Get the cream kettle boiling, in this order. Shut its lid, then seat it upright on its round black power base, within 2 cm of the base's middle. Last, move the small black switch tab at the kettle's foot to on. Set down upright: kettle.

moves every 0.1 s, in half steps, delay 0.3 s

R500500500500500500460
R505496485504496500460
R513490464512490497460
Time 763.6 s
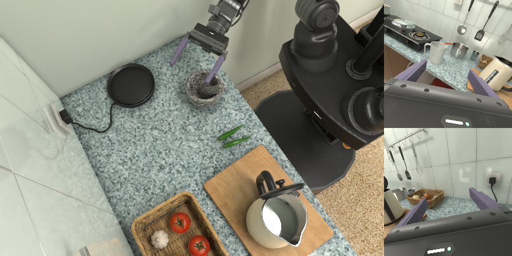C568 R489709376451507413413491549110e571639456 L657711269443529424419493558110e653636368

R521484441520486496500
R532482422525482494460
R546480411528478493460
R558480410529476494460
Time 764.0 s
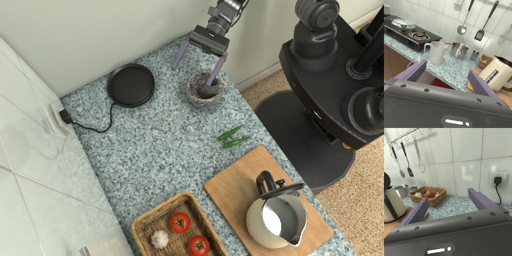C568 R490708371455513412411489544100e573638456 L657711269443529424419493558110e653636368

R567482414531476495460
R574486418529476494460
R577490421529478494460
R579492422529478494460
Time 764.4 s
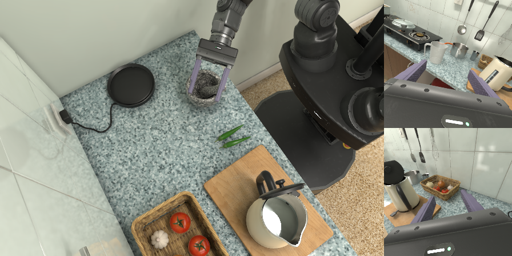C568 R501704351471534410404486525064e578637457 L657711269443529423419493558110e653636368

R576492423530476492460
R570490422530476492500
R565488423530478492500
R563486424529478494500
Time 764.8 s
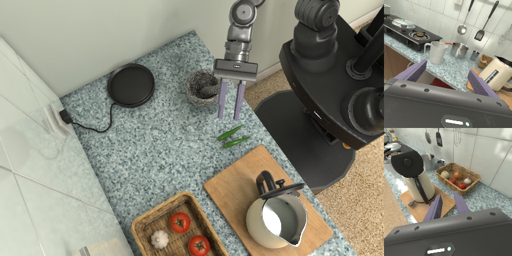C568 R518701333488554417401486505028e577637453 L657711269443529423419493558110e653636368

R559486426529478494500
R557486427529478494500
R550488437524482496500
R537490455517488497500
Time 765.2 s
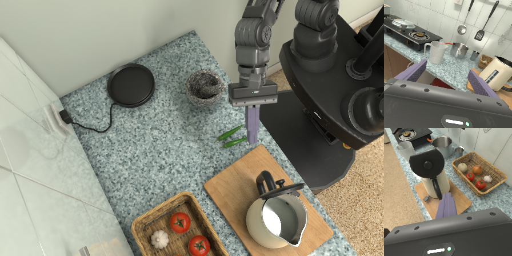C568 R533698316505572430401493485000e566637442 L657711269443529423419493558110e653636368

R520492476508492497500
R506494492
R500496500
hold
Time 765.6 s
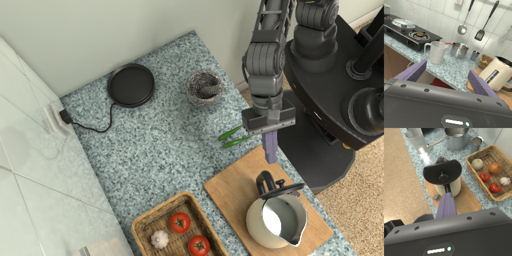C568 R542696304516582445404500472000e558641423 L657711268443529424419493558110e653636368

hold
hold
hold
hold
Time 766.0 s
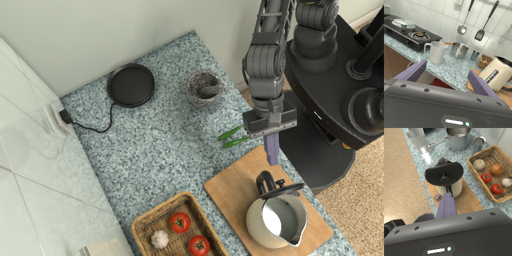C568 R542695303516582445404500471000e557642421 L657711269443529424419493558110e653636368

hold
R507498481
R513500459
R517502441
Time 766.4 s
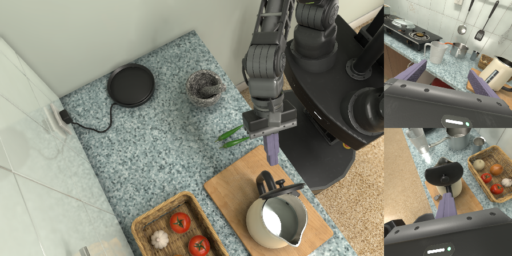C568 R542695303516582445404500471000e557642421 L657711268443529424419493558110e653636368

R521502432
R523502429
R523500429
R520500430
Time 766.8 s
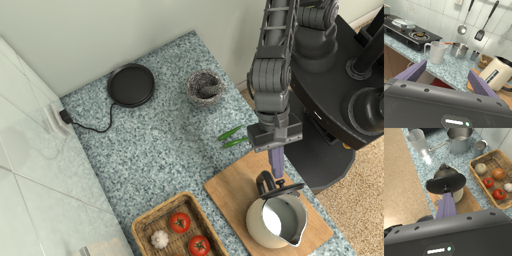C568 R545696293517582445404500471000e556644414 L657711269443529424419493558110e653636368

R521504432
R517514440
R514526451
R509534471
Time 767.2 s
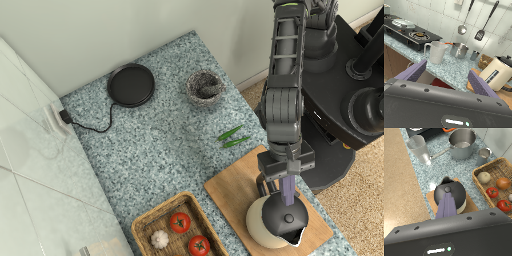C568 R550696277517582445404500471000e557650398 L657711268443529424419493558110e653636368

R502536490
R500532500
R498528504
R500530504
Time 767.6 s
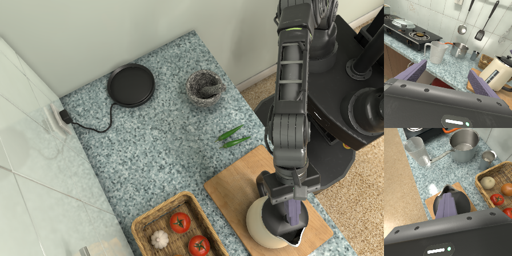C568 R553703268516582445404500471000e559656388 L657711268443529424419493558110e653636368

R499536506
R498514513
R494494526506500501540
R484488557506500501540
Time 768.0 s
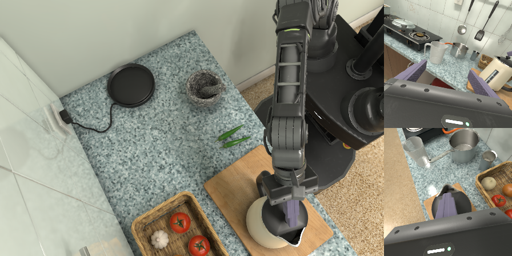C568 R553706268516580443404499472000e558656389 L657711269442529424419493558110e653636368

R473486585503500499540e480462575
R470498601500500500540e477460591
R469512603500498500540
R472516602503498499536
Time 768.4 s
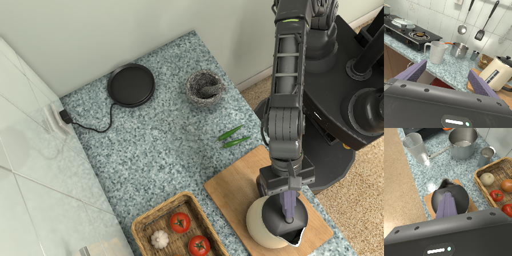C568 R550705275516582445404500472000e557653394 L657711268442529424419493558110e653636368

R471520599
R477534582
R483550560500500500500
R493552528
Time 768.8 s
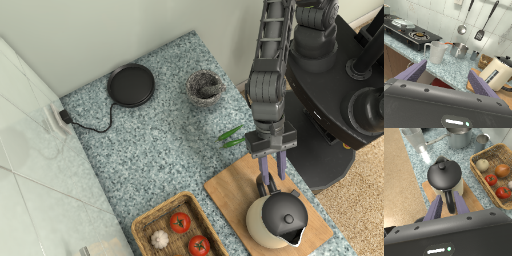C568 R544707297516582445404500471036e554645414 L657711268442529424419493558110e653636368

R500540500
R502522492
R502508496
R502500501
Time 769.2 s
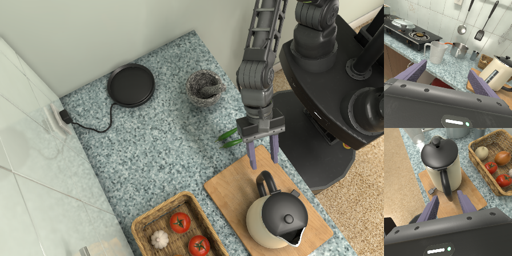C568 R541717308516582445404500472050e554643424 L657711269442529424419493558110e653636368

hold
R500500500
R502514490
R508532479
